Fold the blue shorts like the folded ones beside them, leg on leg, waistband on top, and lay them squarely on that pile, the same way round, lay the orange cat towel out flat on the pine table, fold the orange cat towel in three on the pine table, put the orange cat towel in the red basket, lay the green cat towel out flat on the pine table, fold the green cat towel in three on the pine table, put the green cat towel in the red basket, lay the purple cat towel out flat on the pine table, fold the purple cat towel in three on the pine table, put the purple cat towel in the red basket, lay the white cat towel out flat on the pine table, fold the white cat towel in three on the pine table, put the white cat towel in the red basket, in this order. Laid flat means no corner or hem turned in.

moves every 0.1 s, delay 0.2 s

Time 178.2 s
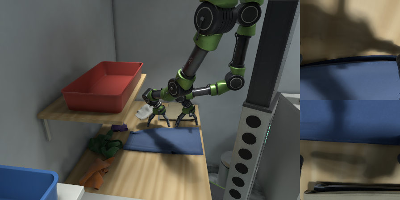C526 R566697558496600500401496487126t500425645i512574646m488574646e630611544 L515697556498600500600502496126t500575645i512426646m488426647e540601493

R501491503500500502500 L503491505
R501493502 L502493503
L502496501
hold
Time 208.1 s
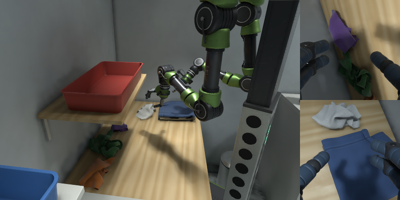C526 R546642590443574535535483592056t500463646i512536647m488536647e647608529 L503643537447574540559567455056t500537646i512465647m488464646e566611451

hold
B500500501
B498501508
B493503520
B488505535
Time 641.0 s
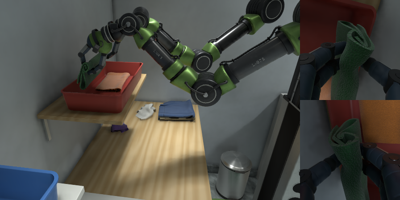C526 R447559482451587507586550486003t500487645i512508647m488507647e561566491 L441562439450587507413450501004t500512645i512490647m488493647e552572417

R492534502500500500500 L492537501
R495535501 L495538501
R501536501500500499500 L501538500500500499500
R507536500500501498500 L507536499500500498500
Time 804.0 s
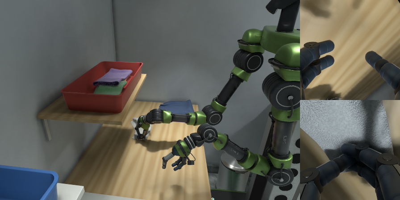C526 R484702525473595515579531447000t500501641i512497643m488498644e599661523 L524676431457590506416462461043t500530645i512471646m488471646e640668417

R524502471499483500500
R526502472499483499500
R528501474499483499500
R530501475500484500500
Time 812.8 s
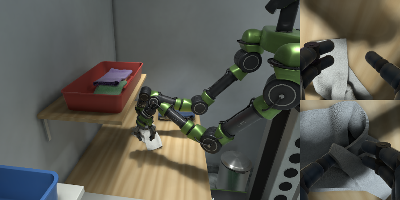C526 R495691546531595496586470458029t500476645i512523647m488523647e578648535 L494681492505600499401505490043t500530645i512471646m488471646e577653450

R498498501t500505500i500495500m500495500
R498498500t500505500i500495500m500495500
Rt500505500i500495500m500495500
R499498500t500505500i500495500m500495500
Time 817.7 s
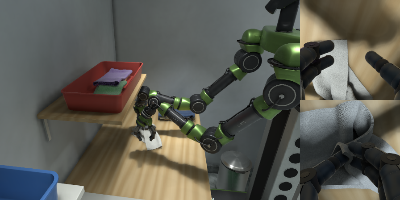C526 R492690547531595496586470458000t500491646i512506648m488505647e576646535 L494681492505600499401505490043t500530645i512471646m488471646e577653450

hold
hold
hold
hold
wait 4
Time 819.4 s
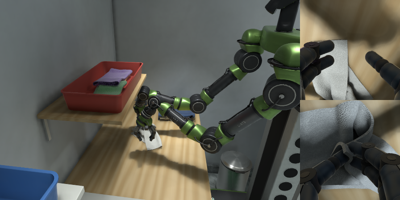C526 R492690547531595496586470458000t500491646i512506648m488505647e576646535 L494681492505600499401505490043t500530645i512471646m488471646e577653450

R505481497501497513500 L500502501503500498500
R506478496502496515500 L500503501504500497500
R506477496502496516500 L500503501504500497500
R507475496502496516500 L500503500504500497500
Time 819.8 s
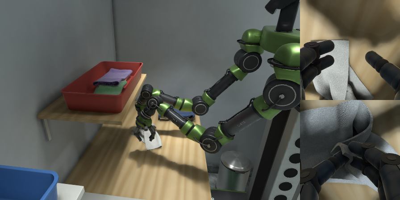C526 R493686547521598497589479460000t500491646i512506648m488505647e580650535 L494681492507600502401507490043t500530645i512471646m488471646e577652450

R507475495502496516500 L500503501504501497500
R507474495503496515500 L499503501504501497500
R507474494503496515500 L500503501504501497500
R507476494502497514500 L500503501504500497500
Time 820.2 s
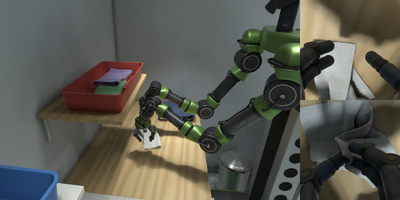C526 R495677546500600500593500464000t500492646i512506648m488505647e591657533 L494683493511599507401512491043t500530645i512471646m488471646e575652449

R507479494502497512500 L500503500503500498500
R506483495501498509500 L500502500503500499500
R504487497501498507500 L500501500502500499500
R503492498
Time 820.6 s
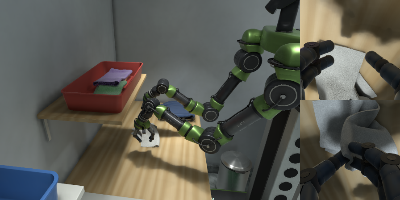C526 R496670544485599502594514468000t500492646i512506648m488504647e596660533 L493684493514598510402515492043t500530645i512471646m488471646e575652448

Rt500534477
hold
hold
hold
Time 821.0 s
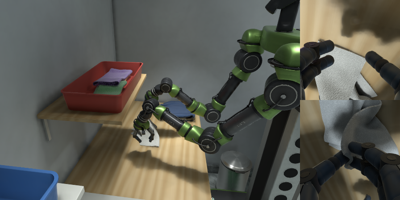C526 R497667543479598503593520469000t500492646i512506648m488504647e598661532 L493684493515598512402516492043t500530645i512471646m488471646e574651448

hold
hold
hold
hold
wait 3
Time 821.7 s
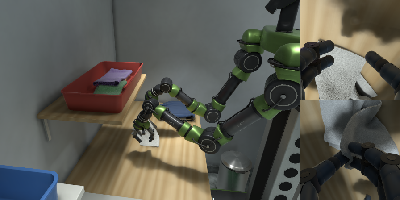C526 R497667543480598503593520469000t500492646i512506648m488504647e598661532 L493684493515598512402516492043t500530645i512471646m488471646e574652448

hold
hold
hold
hold
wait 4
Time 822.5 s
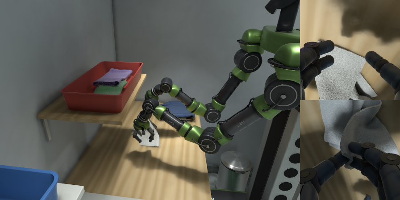C526 R497667543480598503593520469000t500492646i512506648m488504647e598661532 L493684493515598512402516492043t500530645i512471646m488471646e574652448

hold
hold
hold
hold
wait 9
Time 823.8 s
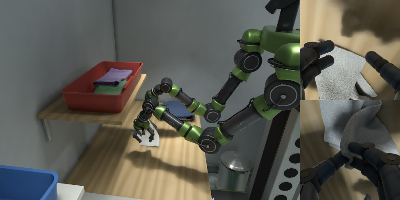C526 R497667543480598503593520469000t500492646i512506648m488504647e598661532 L493684493515598512402516492043t500530645i512471646m488471646e574652448

hold
hold
hold
hold
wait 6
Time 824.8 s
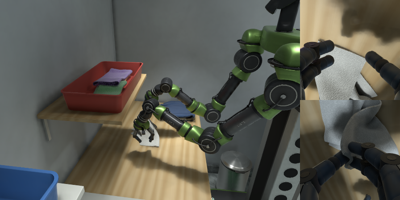C526 R497667543480598503593520469000t500492646i512506648m488504647e598661532 L493684493515598512402516492043t500530645i512471646m488471646e574652448

hold
hold
hold
hold
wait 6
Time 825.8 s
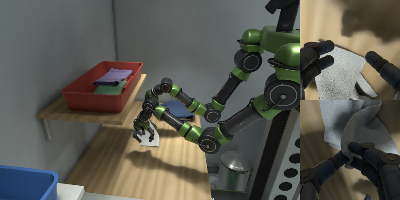C526 R497667543480598503593520469000t500492646i512506648m488504647e598661532 L493684493515598512402516492043t500530645i512471646m488471646e574652448

hold
L499499503501501500500
L497499507501501499500
L494500512502502498500
L491502516503503498500
L490503518504503497500
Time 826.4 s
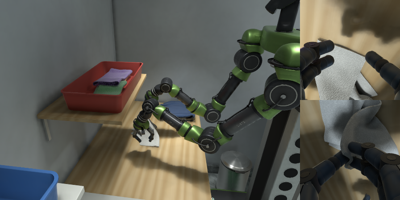C526 R497667543480598503593520469000t500492646i512506648m488504647e598661532 L493684494516598513402517493043t500530645i512471646m488471646e574651448

L490505519504504497500
L491506519505504497500
L492508519505504497500
L494510517506504497500
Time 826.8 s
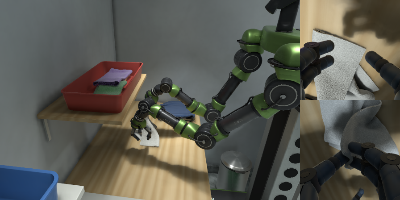C526 R497667543480598503593520469000t500492646i512506648m488504647e598661532 L489686501520597516402520497043t500530645i512471646m488471646e569647451

L495512516506504497500
L497515514506503498500
L498516513506503498500
L499517511505503498500
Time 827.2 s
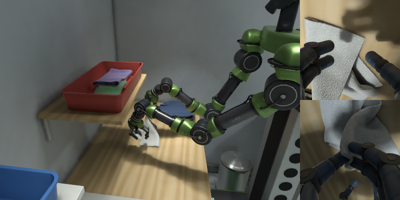C526 R497667543480598503593520469000t500492646i512506648m488504647e598661532 L487689507525595520403524504043t500530645i512471646m488471646e565642453

L500516508505502498500
L500512506504502499500
L501509503
L501505502
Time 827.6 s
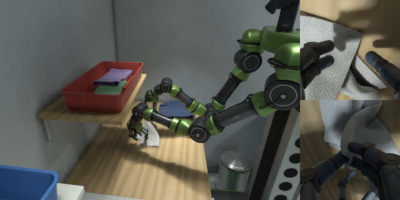C526 R497667543480598503593520469000t500492646i512506648m488504647e598661532 L486696512528592526404527509043t500530645i512471646m488471646e563640454

hold
hold
hold
hold
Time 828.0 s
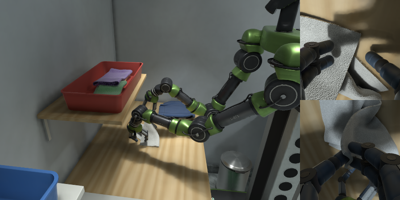C526 R497667543480598503593520469000t500492646i512506648m488504647e598661532 L486698512529592527404527510043t500530645i512471646m488471646e563640454

hold
hold
hold
hold
hold
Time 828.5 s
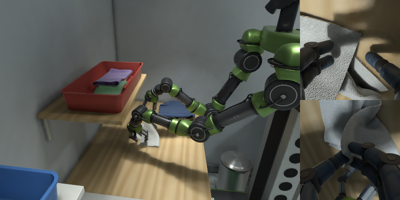C526 R497667543480598503593520469000t500492646i512506648m488504647e598661532 L486698513529592527404527510043t500530645i512471646m488471646e563640454

hold
hold
hold
hold
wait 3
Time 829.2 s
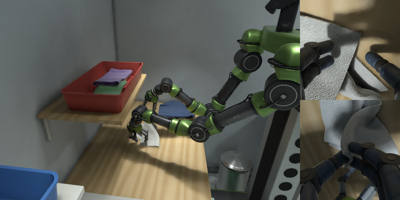C526 R497667543480598503593520469000t500492646i512506648m488504647e598661532 L486698513529592527404527510043t500530645i512471646m488471646e563640454

hold
hold
hold
hold
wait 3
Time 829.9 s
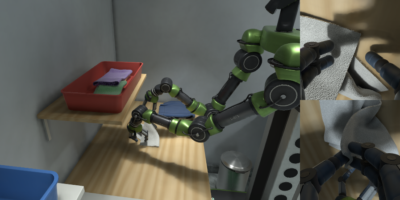C526 R497667543480598503593520469000t500492646i512506648m488504647e598661532 L486698513529592527404527510043t500530645i512471646m488471646e563640454

hold
hold
hold
hold
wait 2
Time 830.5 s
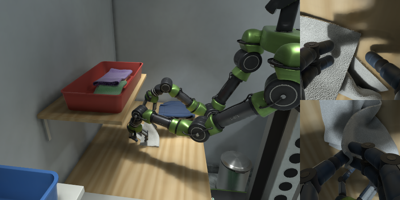C526 R497667543480598503593520469000t500492646i512506648m488504647e598661532 L486698513529592527404527510043t500530645i512471646m488471646e563640454

hold
hold
hold
hold
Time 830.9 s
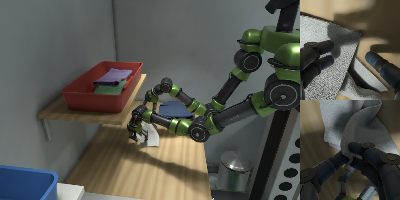C526 R497667543480598503593520469000t500492646i512506648m488504647e598661532 L486698513529592527404527510043t500530645i512471646m488471646e563640454

hold
hold
hold
hold
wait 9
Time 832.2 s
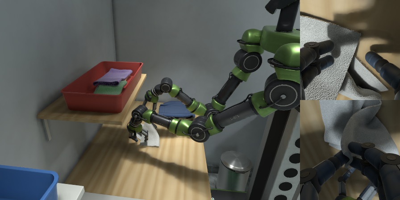C526 R497667543480598503593520469000t500492646i512506648m488504647e598661532 L486698513529592527404527510043t500530645i512471646m488471646e563640454

hold
L501499500501500499500t500505500i500496500m500496500
L502499501501500497500i500495500m500495500
L502499501501500495500i500496500
L504500502501500494500
L505500502501499493500
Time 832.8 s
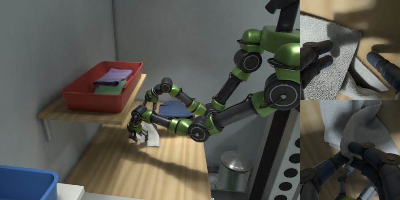C526 R497667543480598503593520469000t500492646i512506648m488504647e598661532 L486698513530591527405528510048t500533646i512468646m488468646e562639454

L507500502501499493500
L509501502501499493500
L510501502501500494500
L510501501
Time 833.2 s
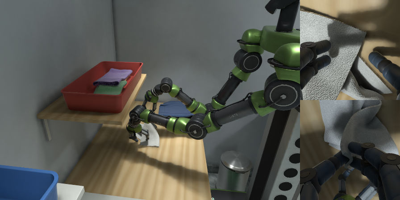C526 R497667543480598503593520469000t500492646i512506648m488504647e598661532 L487698514537589528407535510052t500535645i512467646m488466646e559636455

L511501500
L512501499
L512501498
L512501498
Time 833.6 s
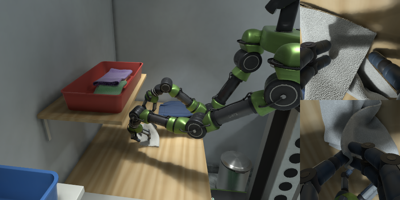C526 R497667543480598503593520469000t500492646i512506648m488504647e598661532 L490698515541586529409540510051t500535645i512467646m488466646e559636455

L511501497t500501500
L509501498
L506501498
hold
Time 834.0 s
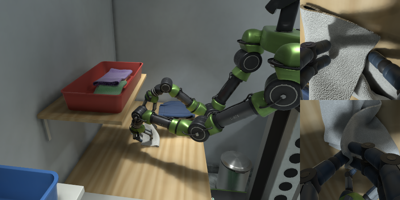C526 R497667543480598503593520469000t500492646i512506648m488504647e598661532 L494698514541586529409540510052t500535645i512467646m488466646e563640454

L503501499
hold
hold
hold
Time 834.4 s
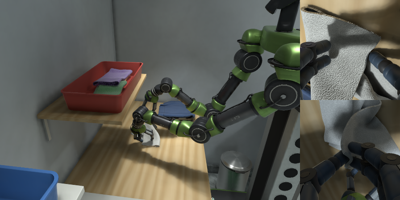C526 R497667543480598503593520469000t500492646i512506648m488504647e598661532 L495698514541586529409539510052t500535645i512467646m488466646e564641454

hold
Lt500501501
hold
L501500499
L500500499499499498500
L497500500499499497500
L495499501500499496500t500501500
L493498502500499496500
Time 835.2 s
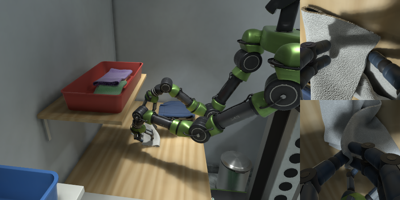C526 R497667543479598503593520469000t500492646i512506648m488504647e598661532 L494698514541586529409540510052t500535646i512467646m488466646e563641454

L493497504500499496500
L494496506
L497496507t500502500
L501496507t500501500
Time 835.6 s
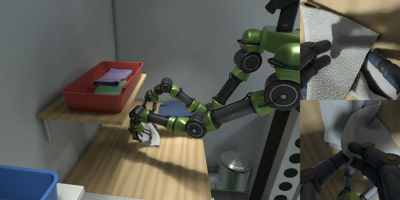C526 R497667543480598503593520469000t500492646i512506648m488504647e598661532 L492698515546584530411545509052t500535646i512467646m488466646e558634456

L504498506500500500500t500499500
L507498504t500499500
L509499502
L510499500
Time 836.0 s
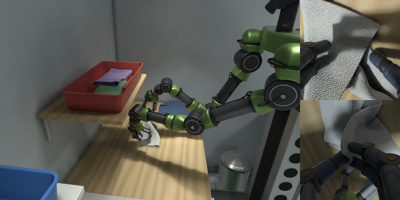C526 R497667543480598503593520469000t500492646i512506648m488504647e598661532 L492697518546584530411545509052t500536646i512467646m488466646e557632457

L511499498
L510498498
L510499497
L508499498
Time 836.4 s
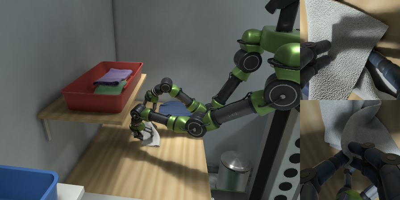C526 R497667543480598503593520469000t500492646i512506648m488504647e598661532 L495697518546584530411545508052t500535646i512467646m488466646e560636457

L506499498
L505499498
L503499499
hold
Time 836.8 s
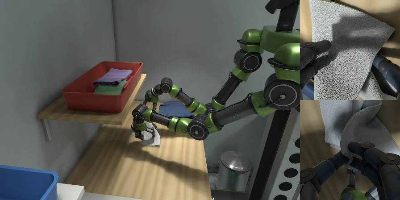C526 R497667543480598503593520469000t500492646i512506648m488504647e598661532 L497697517546584530411545508052t500535646i512467646m488466646e562638456

hold
hold
L501499499
hold
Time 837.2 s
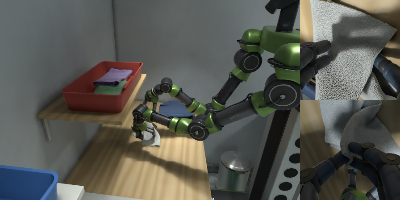C526 R497667543480598503593520469000t500492646i512506648m488504647e598661532 L497697517546584530411545509052t500535646i512467646m488466646e563639456

hold
L502499498500501501500
L502499498499501502500
L503499496499501504500
L503499494498501505500
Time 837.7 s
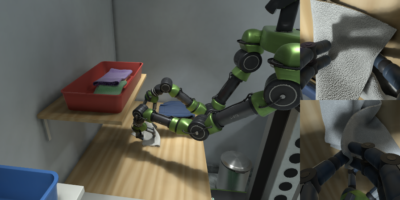C526 R497667543480598503593520469000t500492646i512506648m488504647e598661532 L498697517546584529411545509052t500535646i512467646m488466646e563639456

L503499492498501505500
L502498492498502504500
L502499492499501503500
L501499492
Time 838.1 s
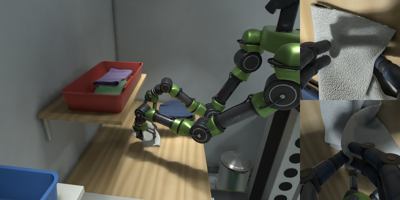C526 R497667543480598503593520469000t500492646i512506648m488504647e598661532 L498697515541587527409540509052t500535646i512467646m488466646e565642455

L501499492
L501499492
L500498492
L500498491
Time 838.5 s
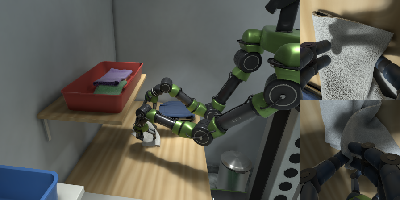C526 R497667543480598503593520469000t500492646i512506648m488504647e598661532 L498697513540588526408539509052t500535646i512467646m488466646e567644453

L500498492
L500499493
L500499494
hold
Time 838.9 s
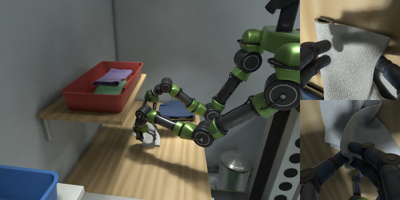C526 R497667543480598503593520469000t500492646i512506648m488504647e598661532 L498697510540588526408539509052t500535646i512467646m488466646e568645452

L501499497
hold
hold
hold
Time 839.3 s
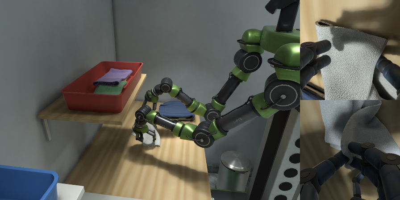C526 R497667543480598503593520469000t500492646i512506648m488504647e598661532 L498696509540588526408539509052t500535646i512467646m488466646e568645451

hold
hold
hold
hold
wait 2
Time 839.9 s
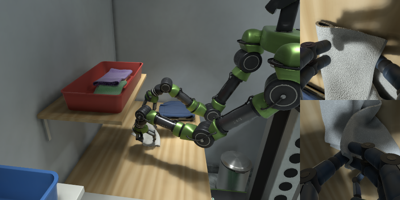C526 R497667543480598503593520469000t500492646i512506648m488504647e598661532 L498696509540588526408539509052t500535646i512467646m488466646e568645451

hold
hold
hold
hold
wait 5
